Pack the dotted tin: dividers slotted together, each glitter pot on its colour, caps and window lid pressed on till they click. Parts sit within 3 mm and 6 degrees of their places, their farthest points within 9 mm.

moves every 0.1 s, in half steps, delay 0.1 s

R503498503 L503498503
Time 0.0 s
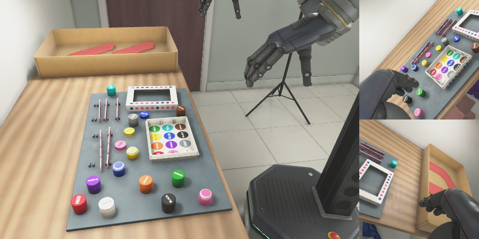C535 R533558486500600500401500511096t515488623i521606624m504606625r487607622l472604602e608555453 L552563379500600500599500489096t515512623i521394624m504394625r487393622l472396602e626563343

B503502503
B512509512
B523518524
L494504495 B534527535
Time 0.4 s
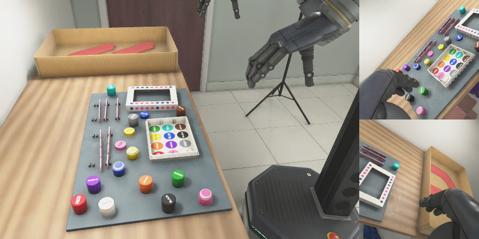C535 R531557482500600500400500508096t515488623i521606624m504606625r487607622l472604602e606555452 L551562375500600500600500492096t515512623i521394624m504394625r487393622l472396602e625563341

B541533543
B545536548
R501500498 B546537549
B544535547
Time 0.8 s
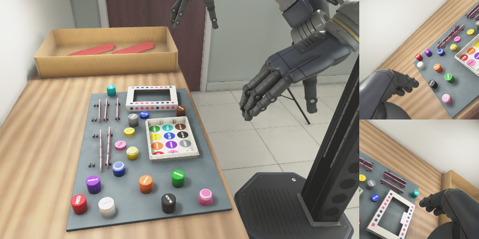C535 R509558451500600500400500495096t515488623i521606624m504606625r487607622l472604602e590555434 L543563348500600500600499505096t515512623i521394624m504394625r487393622l472396602e623563327

B538531541
B530525533
B521517522
B510507511
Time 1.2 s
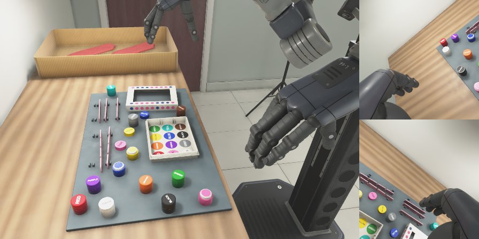C535 R495558423500600501401500483096t515488623i521606624m504606625r487607622l472604602e577555413 L541563324500600501599500517096t515512623i521394624m504394625r487393622l472396602e623563312

hold
hold
hold
hold
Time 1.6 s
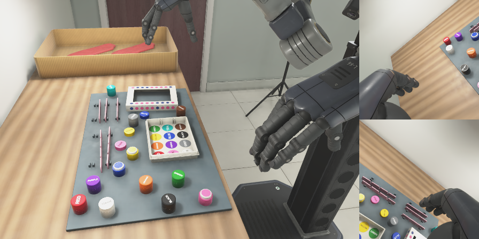C535 R495557422500600500402500482096t515488623i521606624m504606625r487607622l472604602e575555410 L542562324500600500598500518096t515512623i521394624m504394625r487393622l472396602e623562309

hold
hold
hold
hold
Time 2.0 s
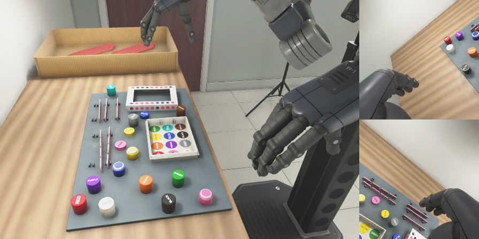C535 R494558421500600500402500482096t515488623i521606624m504606625r487607622l472604602e575555410 L542563323500600500598500518096t515512623i521394624m504394625r487393622l472396602e623563309

hold
hold
R498496499499500502500
R488486493498500506500e490504502
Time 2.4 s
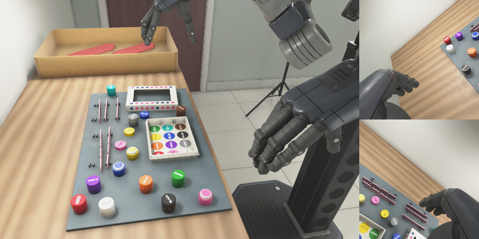C535 R494558421500600500402500482096t515488623i521606624m504606625r487607622l472604602e575555410 L542563323500600500598500518096t515512623i521394624m504394625r487393622l472396602e623563309

R474470484497498513500e476508506
R459456474497496519500e467510509
R448446462495494525500e454514514
R444440448494492526500e445518519
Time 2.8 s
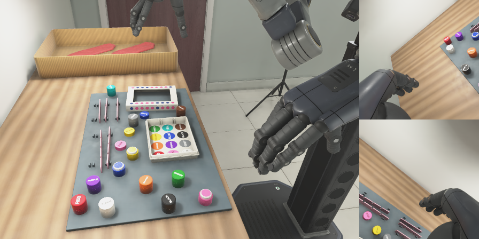C535 R487550416489599498403489480096t515488623i521606624m504606625r487607622l472604602e571556412 L542563323500600500598500518096t515512623i521394624m504394625r487393622l472396602e623563309

R442442438495490527500e437520525
R443452431497488526500e429524535
R444472427498486522500e424526543
R444500427500486513500e423524551
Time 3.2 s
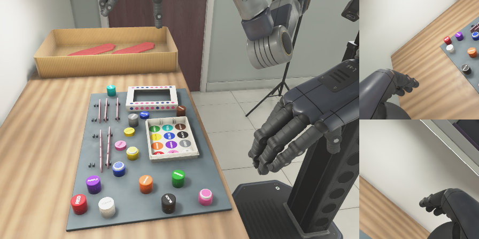C535 R473539401471595495408470473096t515488623i521606624m504606625r487607622l472604602e557560417 L542563323500600500598500518096t515512623i521394624m504394625r487393622l472396602e623563309

R444532432502486504500e426526558
R444562445503490497500e429524563
R444592464503494490500e436526567
R448614485504498483500e442524569
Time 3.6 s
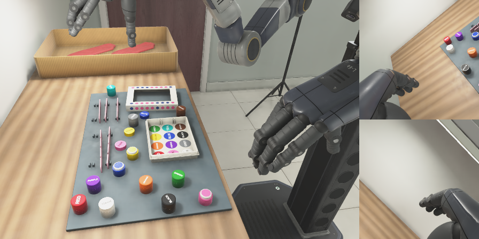C535 R460548387470595496411470465096t515488623i521606624m504606625r487607622l472604602e541565429 L542563323500600500598500518096t515512623i521394624m504394625r487393622l472396602e623563309

R452624507504504477500e449518567
R455624525501508474500e457514563
R462618539501512474500e467512558
R470604545501514477500e476512550
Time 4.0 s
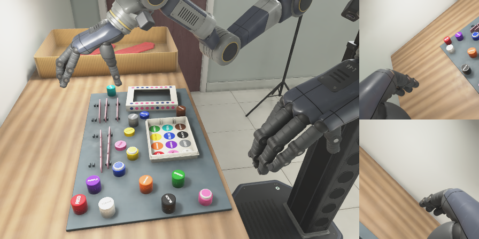C535 R450575390487599499406488468096t515488623i521606624m504606625r487607622l472604602e530569444 L542563323500600500598500518096t515512623i521394624m504394625r487393622l472396602e623563309

R478582542500512482500e482508540
R486558532500510487500e488504529
R493530520500506494500
R499510510
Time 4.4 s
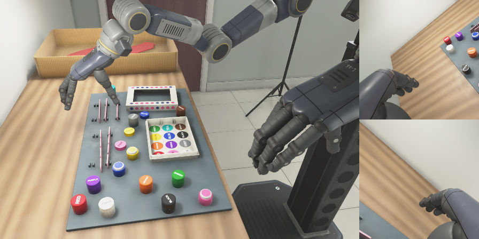C535 R446592397500600500403500476096t515488623i521606624m504606625r487607622l472604602e525571453 L542563323500600500598500518096t515512623i521394624m504394625r487393622l472396602e623563310

hold
R503496503500500500500
hold
R502498501
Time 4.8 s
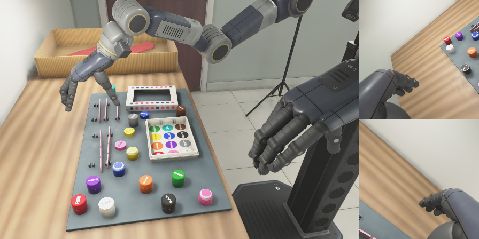C535 R446593398500600500403500476096t515488623i521606624m504606625r487607622l472604602e525571453 L542563323500600500598500518096t515512623i521394624m504394625r487393622l472396602e623563310

Rr500499500
Ri501500500m501500500r500480501l501492504
Ri502500500m502500500r501448487l503463506
Rr502437457l507439486
Ri502500500r502456447l507444457
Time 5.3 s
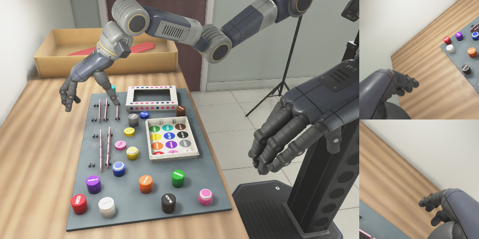C535 R446593398500600500403500476096t515488623i522605624m505606625r488570618l473582609e525571453 L542563323500600500598500518096t515512623i521394624m504394625r487393622l472396602e623563310

Rr502484459l505472452
Rr501498486l501496470
Rr500500498l500501493
Rt500504501i500493501m500496500r500500497l500500497
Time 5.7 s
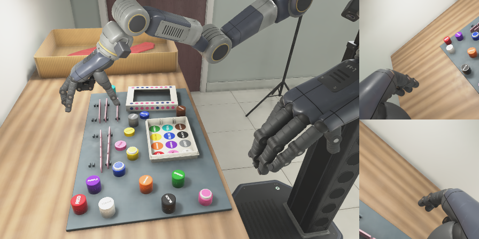C535 R446593398500600500403500476096t515488623i524605624m506606625r490540570l479539561e525571453 L542563323500600500598500518096t515512623i521394624m504394625r487393622l472396602e623563310

R502502507499500502500t500512501i500485501m500488500l500500498
R503506513499502504500t500511501i500486501m500488500
R503512518498502509500t500513500i500489500m500488500
R502518523497502510500t500512500i500489500m500488500
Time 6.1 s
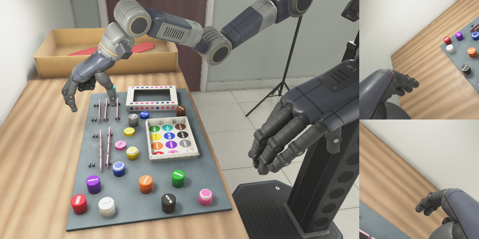C535 R446594399498600500403498477079t515499624i524591626m506595625r490540567l479539559e526573454 L542563323500600500598500518096t515512623i521394624m504394625r487393622l472396602e623563310

R501526530497504513500t500513500i500489500m500488500
R502530535497504516500t500514500i500489500m500488500
R505536538496504517500t500512500i500488500m500488500
R503540539496504517500t500510500i500488500m501488500
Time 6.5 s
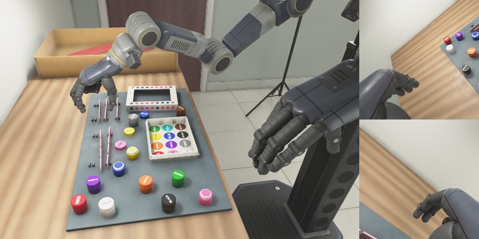C535 R445600405487599498403487480050t515514624i524578626m506581625r490540566l479539559e529584460 L542563323500600500598500518096t515512623i521394624m504394625r487393622l472396602e623563310

R503540537497504516500t500509500i500494500m501488500
R501536530497504513500t500508500i500495500m500495500
R500532521497502510500t500503500m500496500
R501528514i500498500m500499500
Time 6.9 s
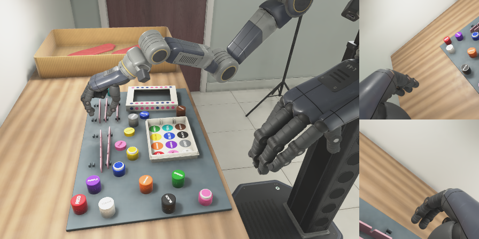C535 R445608412476597496405476483029t515525624i524569626m506569625r490540566l479539559e536595467 L542563323500600500598500518096t515512623i521394624m504394625r487393622l472396602e623563310

R504522508500500503500t500506499i499496499m500495499r500500499
R502512504t500502500i500500499m500499500
R502506504
Ri500502500
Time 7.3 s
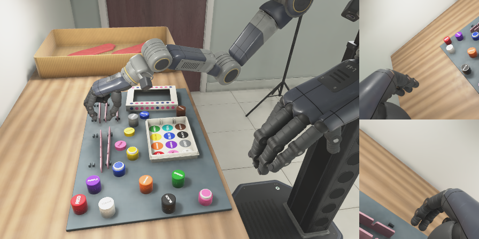C535 R445612413474596496405474483023t515528624i523566625m506566625r490540566l479539559e539598469 L542563323500600500598500518096t515512623i521394624m504394625r487393622l472396602e623563310

hold
R502498501
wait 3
R503496503
hold
hold
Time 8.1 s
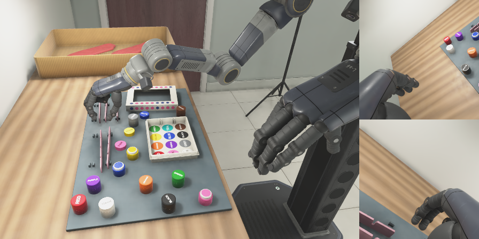C535 R445612413474596496405474483025t515527624i523567625m506567625r490540566l479539559e539598469 L542563323500600500598500518096t515512623i521394624m504394625r487393622l472396602e623563310

hold
R500514503
R500528500
R503526484
R508512465
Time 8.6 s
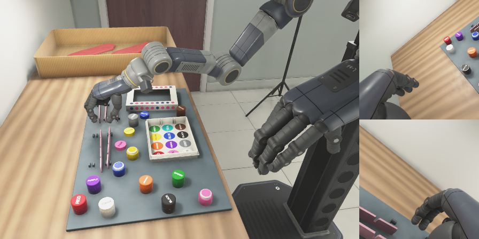C535 R445615413474596496405474483025t515527624i523567625m506567625r490540566l479539559e540599470 L542563323500600500598500518096t515512623i521394624m504394625r487393622l472396602e623563310

R512502455
R510500454
R510500454
R510498454t500499500
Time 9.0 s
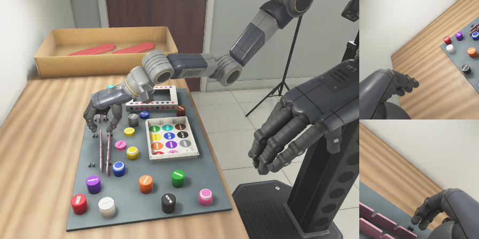C535 R447617404474596496405474483025t515527624i523567625m506567625r490540566l479539559e539597465 L542563323500600500598500518096t515512623i521394624m504394625r487393622l472396602e623563310

R510498454
R510498454
R509498461
R507496470
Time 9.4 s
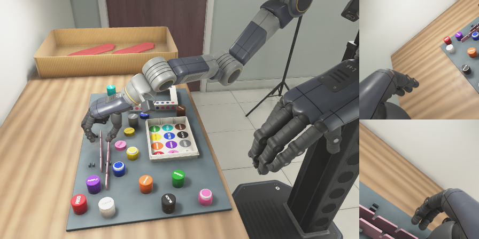C535 R449618394474597496405474483026t515526624i523567625m506567625r490540566l479539559e538593459 L542563323500600500598500518096t515512623i521394624m504394625r487393622l472396602e623563309

hold
R502492501
R502484507
R502478504
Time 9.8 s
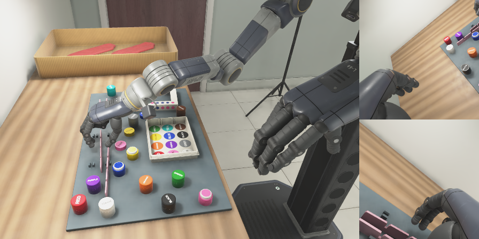C535 R449617390474596496405474483026t515526624i523567625m506567625r490540566l479539559e537591456 L542563323500600500598500518096t515512623i521394624m504394625r487393622l472396602e623563309

R500482503
hold
hold
hold
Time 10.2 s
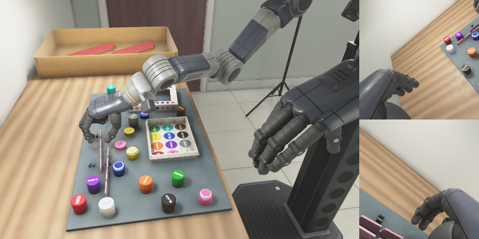C535 R449614390474596496405474483026t515526624i523567625m506567625r490540566l479539559e537591456 L542563323500600500598500518096t515512623i521394624m504394625r487393622l472396602e623563309

R500498506501498493500t500505500i500497500m500495500
R498496509503496481500
R494496510505496475500t500505500i500496500
R494496510506494474500i500496500m500498500
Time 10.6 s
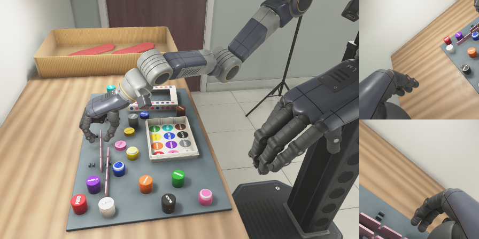C535 R449614391483598497403483481019t515530624i523565625m506563625r490540566l479539559e535588455 L542563323500600500598500518096t515512623i521394624m504394625r487393622l472396602e623563309

R496500507505494475500t501507498m500496498
R498502509504496480500t500501500m500499500
Rt500507498i500498499m500497499
R502498504500498497500t499497501i501500500m500502501
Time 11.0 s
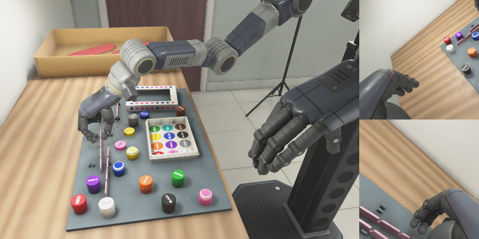C535 R448614392499600500403499477011t516535623i523562625m506560624r490540566l479539559e531580452 L542563323500600500598500518096t515512623i521394624m504394625r487393622l472396602e623563310

hold
Ri500501501
R502500501
R500510503
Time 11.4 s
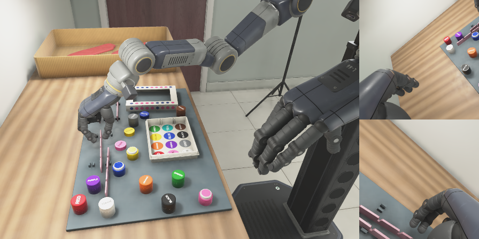C535 R448614392500600500403500476014t515532624i524562625m506562625r490540566l479539559e530579452 L542563323500600500598500518096t515512623i521394624m504394625r487393622l472396602e623563310

R500520503
R500524503
R502522501t500505500i500496500m500496500
R503514503i500495500m500495500
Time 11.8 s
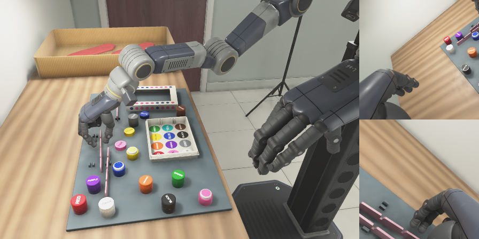C535 R448619392500600500403500476014t515532624i523562625m506562625r490540566l479539559e531580452 L542563323500600500598500518096t515512623i521394624m504394625r487393622l472396602e623563310

R502506501t500506500i500495500m500495500
Rt500505500i500494500m500495500
Rt500505500i500495500m500495500
Rt500505500i500494500m500495500
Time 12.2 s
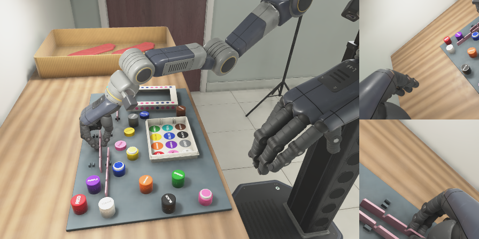C535 R448620392500600500403500476002t515538625i524555626m507556626r490540566l479539559e531581452 L542563323500600500598500518096t515512623i521394624m504394625r487393622l472396602e623563310

Rt501503499i500498499m500499499
Rt501510496i499496497m499497497r500501498l500500499
Rt502516493i498494496m499494496r500500497l501500497
Ri498493497
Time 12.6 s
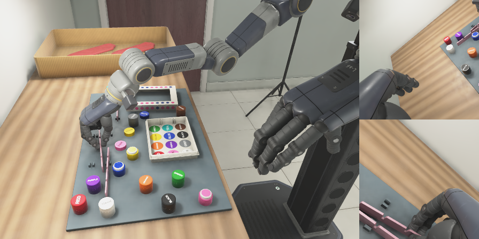C535 R448620392500600500403500476000t515540624i524554625m506555625r490540565l479539559e531581452 L542563323500600500598500518096t515512623i521394624m504394625r487393622l472396602e623563310

R503498505r500500497
Ri498492497m500492497r500500497l501500498
Rl500500498
R502498501r500500497l500500498
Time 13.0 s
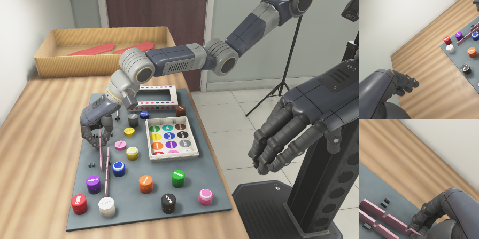C535 R448620393500600500403500476000t515541624i524554625m507554625r490540561l479539556e531581452 L542563323500600500598500518096t515512623i521394624m504394625r487393622l472396602e623563310

Rm499493496l500500498
R502490501
R503476503r500501498l500501498
R506452502
R512428505
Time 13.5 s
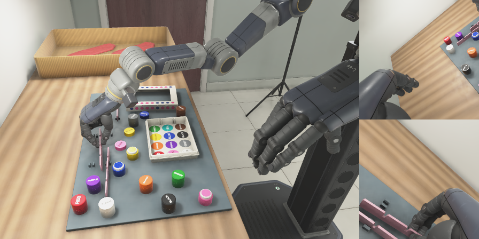C535 R448618393500600500403500476000t515540624i523553625m507554625r490540559l479539553e531581452 L542563323500600500598500518096t515512623i521394624m504394625r487393622l472396602e623563310

R532426511500502500500r499501499l500501499
R566446524500504500500e510534522
R591472532501504498500
R602490534501504498500r500501499l500501499
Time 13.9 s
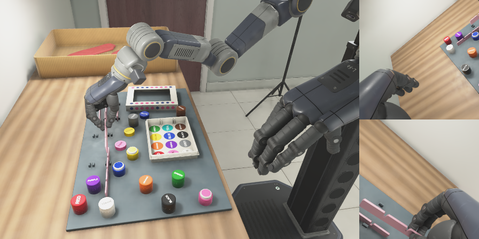C535 R456604395499600499402499478000t515540624i523553625m507554625r490541557l478541552e532583454 L542563323500600500598500518096t515512623i521394624m504394625r487393622l472396602e623563310

R605500533501504498500
R605504536501504498500
R595514533501504498500
R577534526501504498500
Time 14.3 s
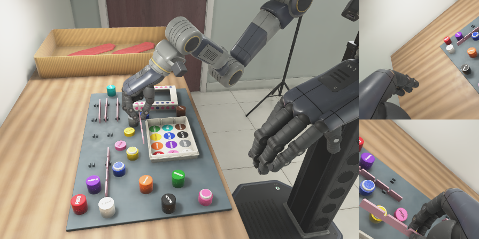C535 R478603402499600500402499481000t515540624i523553625m507554625r490542556l478542551e541597460 L542563323500600500598500518096t515512623i521394624m504394625r487393622l472396602e623563309

R554546517
R526542509
R509528505
R503512503
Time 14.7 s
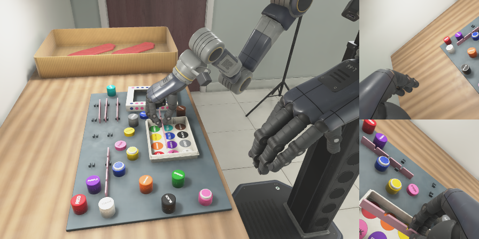C535 R489610405500600500402500482000t515540624i523553625m507554625r490542556l478542551e550605465 L542563323500600500598500518096t515512623i521394624m504394625r487393622l472396602e623563309

hold
hold
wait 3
R500498500
hold
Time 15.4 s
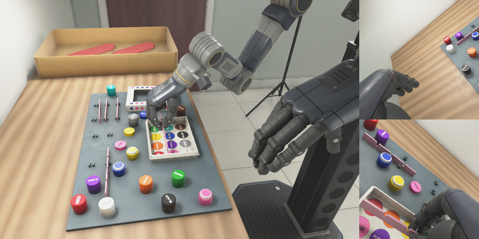C535 R490613405500600500402500482000t515540624i523553625m507554625r490542556l478542551e550605465 L542563323500600500598500518096t515512623i521394624m504394625r487393622l472396602e623563309

hold
hold
R503502505498502509500
R503504505496502515500
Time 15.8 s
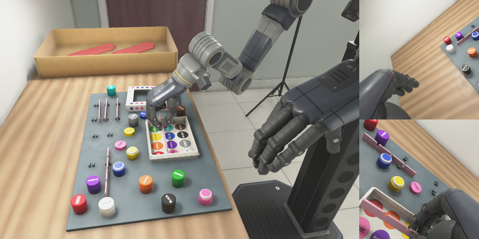C535 R489613405499600500402499483000t515540624i523553625m507554625r490542556l478542551e550605465 L542563323500600500598500518096t515512623i521394624m504394625r487393622l472396602e623563309

R505508504497502510500
R503510503
R502514501
R502518501
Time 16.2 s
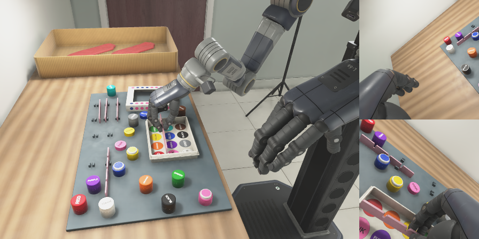C535 R490615405493600498402493484000t515540624i523553625m507554625r490542556l478542551e553608467 L542563323500600500598500518096t515512623i521394624m504394625r487393622l472396602e623563309

R500518503
R500516503
R500512503
R503508503
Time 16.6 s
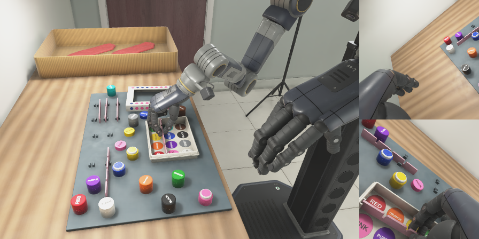C535 R489619405493600499402493484000t515540624i523553625m507554625r490542556l478542551e555609468 L542563323500600500598500518096t515512623i521394624m504394625r487393622l472396602e623563309

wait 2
R502500501t501511496i499495498m499495498r500501500
Rt500504499i500498499m500498499
Rt500499500i500501500m500501500r500499500
R500498503t500498500i500502500m500502500r500499500
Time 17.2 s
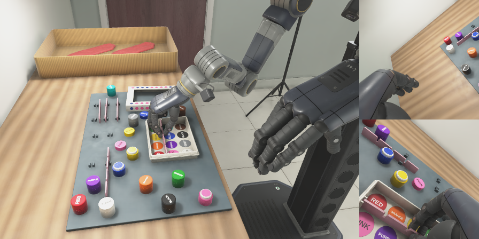C535 R490620405493600498402493484000t515540624i524554625m506554625r490543556l478542551e556609469 L542563323500600500598500518096t515512623i521394624m504394625r487393622l472396602e623563309

R500494503t500497500i500503500m500503500
R502484501t500496500i500504500m500504500
R502466501i500504500
R495452496t500496500i500504500m500504500r500498503l500499501
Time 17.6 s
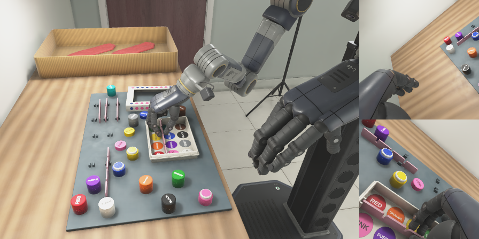C535 R490618405493600499402493484005t515537624i524557625m507557625r490542556l478542551e555609468 L542563323500600500598500518096t515512623i521394624m504394625r487393622l472396602e623563309

R471454476501500498500i500503500r500499506l501498505
R445466454501498496500l500498504
R427480441r500500504l501499506
R422492434500500497500t500499500
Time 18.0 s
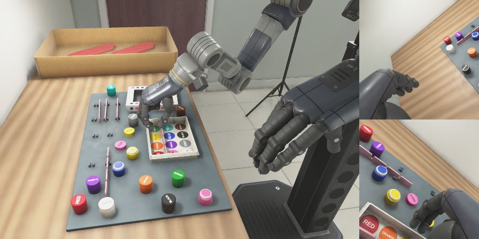C535 R483609400495600499402495483013t515533624i524561625m507561625r490540561l478540555e546602462 L542563323500600500598500518096t515512623i521394624m504394625r487393622l472396602e623563309

R422498434500500497500r500500502l501499504
R422500434498500496500r500500502l500500502
R428506440500500497500r500500502
R439516449500498497500r500500502
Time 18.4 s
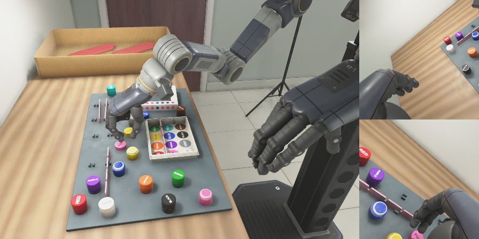C535 R468609387498600500401498483013t515532624i524561625m507561625r490540564l479539559e536586450 L542563323500600500598500518096t515512623i521394624m504394625r487393622l472396602e623563309

R462524468
R483524489
R496516499
hold
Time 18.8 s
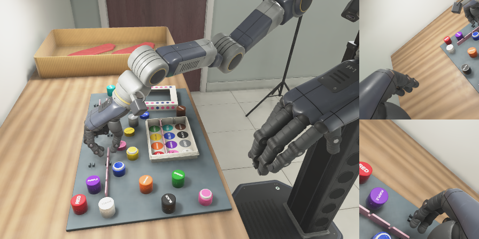C535 R457613378501600500402501482014t515532624i524561625m507561625r490540566l479539559e533574442 L542563323500600500598500518096t515512623i521394624m504394625r487393622l472396602e623563309

hold
hold
R503512503
R503524503
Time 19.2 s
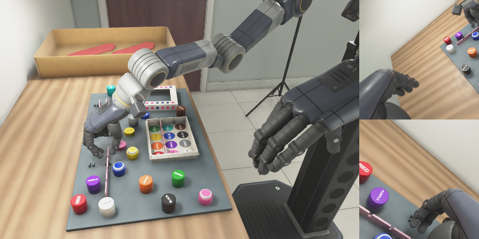C535 R456614377500600500402500482014t515532624i524561625m507561625r490540566l479539559e533574442 L542563323500600500598500518096t515512623i521394624m504394625r487393622l472396602e623563309

R503526503
R502522501t500503500i500497500m500496500
R503514503t500504500i500496500
R503506503i500496500m500495500
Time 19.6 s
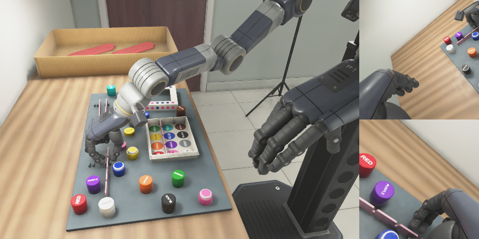C535 R456620377500600500402500482011t515533624i524560625m507559625r490540566l479539559e534575442 L542563323500600500598500518096t515512623i521394624m504394625r487393622l472396602e623563309

Rt500504500i500496500m500495500
Rt500504500i500496500m499500500
Ri500495500
Rt500504500i500495500
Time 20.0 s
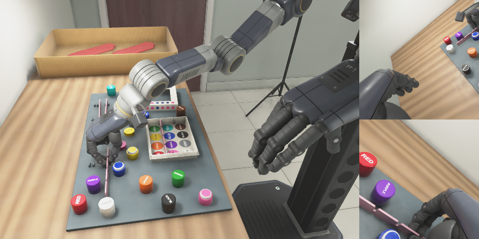C535 R456620377500600500402500482003t515538624i524556625m507557626r490540566l479539559e534576442 L542563323500600500598500518096t515512623i521394624m504394625r487393622l472396602e623563309

Rt500501499i500499499m500498499
Rt501507497i499497498m500495498r500500499l500500499
R502490501t502513495i498494497m500493497r500500497l501500497
R503474503t502514495m500492497
